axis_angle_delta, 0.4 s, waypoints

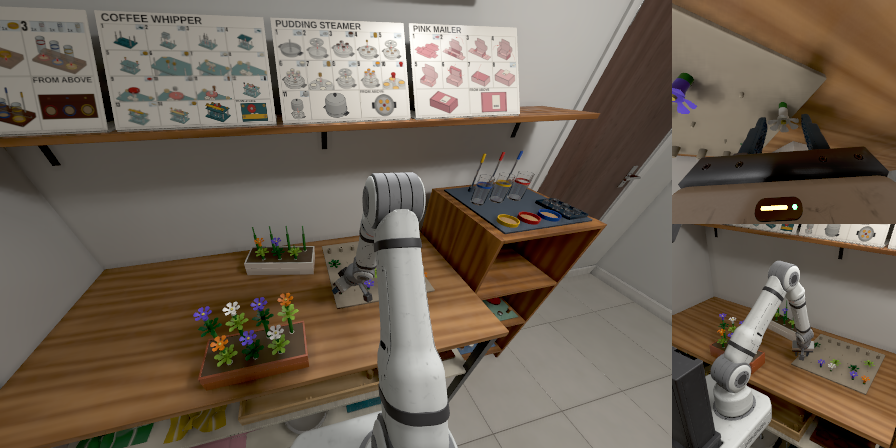R 597 -14 45, 43 24 -87, -50 87 0, 49. Base. Camera 10 131 765, 81 -18 -56, -21 -98 0

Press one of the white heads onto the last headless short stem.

position: 0.0 0.0 -0.2; rotation: 0.15 0.51 -0.85 0.1; gripper: 5.0
base: 0.0 0.0 0.0
